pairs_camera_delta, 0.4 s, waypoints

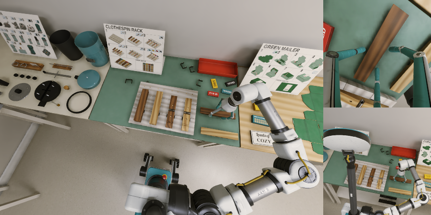R 380 43 828, 0 36 93, -20 91 -35, 75, tips 0 -44 200, 38 22 200, -38 22 199. Base. Camera 1635, -1 -36 -93

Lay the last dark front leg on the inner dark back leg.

position x=+0 y=+4 z=+9 rotation rx=+0.6 ry=+0.0 rz=+0.0 grip=+1 thumb thumb_x=+0 thumb_y=+0 thumb_z=+0 index index_x=+0 index_y=+0 index_z=+0 middle middle_x=-1 middle_y=+1 middle_z=+0 | base forward=-1 left=+0 turn_left=+0.0
